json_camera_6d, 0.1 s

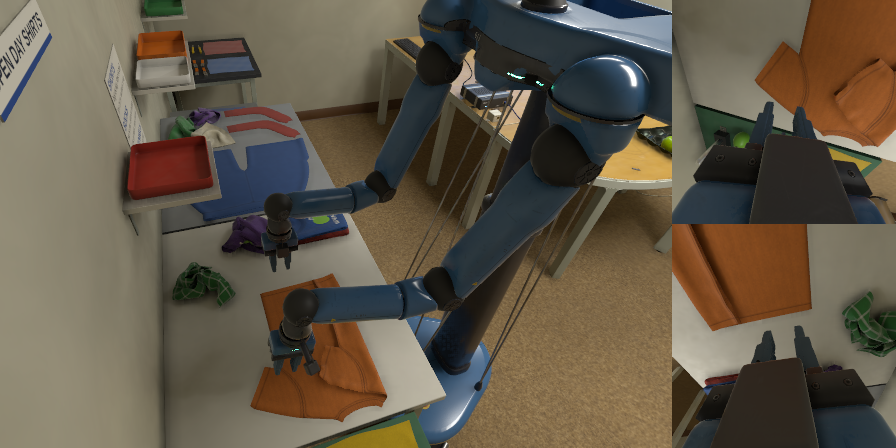R -165 122 1166, -7 74 67, -94 17 -29, 30. L -121 338 937, -22 76 61, 92 -4 39, 30. Base. Camera 1023, 3 -73 -68
{"right": {"position": [-0.165, 0.122, 1.166], "rotation": [0.326, 0.651, -0.686, -0.943, 0.169, -0.288], "gripper": 0.030}, "left": {"position": [-0.121, 0.338, 0.937], "rotation": [-0.319, -0.652, 0.688, 0.921, -0.043, 0.386], "gripper": 0.030}, "base": [0.000, 0.000, 0.000]}

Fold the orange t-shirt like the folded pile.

{"right": {"position": [-0.166, 0.137, 1.181], "rotation": [0.326, 0.650, -0.686, -0.943, 0.168, -0.288], "gripper": 0.030}, "left": {"position": [-0.120, 0.354, 0.952], "rotation": [-0.319, -0.652, 0.688, 0.921, -0.042, 0.387], "gripper": 0.030}, "base": [0.000, 0.000, 0.000]}
